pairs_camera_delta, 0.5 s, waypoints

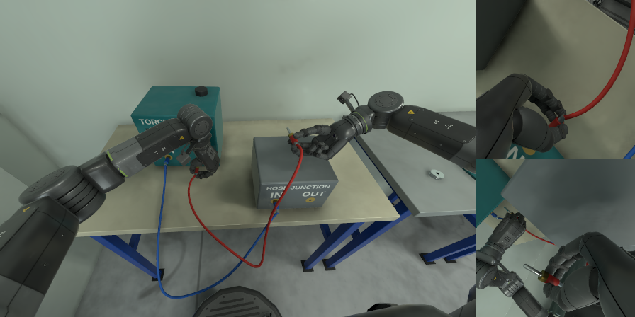R 149 -47 476, -95 4 -32, -20 71 68, 10, tips 15 33 124, 24 57 125, 7 58 124, -10 43 56, -22 42 51. L -143 50 641, -58 43 69, -80 -48 -36, 8, tips 16 -34 124, 23 -56 126, 5 -58 124, -10 -42 56, -22 -42 51. Base. Head -9 46. Camera 562, 0 -68 -73

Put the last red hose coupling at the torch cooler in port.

R: position x=+0 y=+0 z=+0 rotation rx=-0.1 ry=-0.1 rz=+0.0 grip=-10 thumb thumb_x=+2 thumb_y=+19 thumb_z=-7 index index_x=-1 index_y=-8 index_z=-3 middle middle_x=-1 middle_y=-11 middle_z=-6 ring ring_x=+0 ring_y=+0 ring_z=+0 little little_x=+0 little_y=+0 little_z=+0 | L: position x=+1 y=-9 z=+9 rotation rx=-0.2 ry=+0.7 rz=+0.9 grip=-8 thumb thumb_x=+2 thumb_y=-21 thumb_z=-8 index index_x=-2 index_y=+12 index_z=-5 middle middle_x=+0 middle_y=+9 middle_z=-4 ring ring_x=+0 ring_y=+1 ring_z=+1 little little_x=+0 little_y=+0 little_z=+0 | base forward=+0 left=+0 turn_left=+0.0
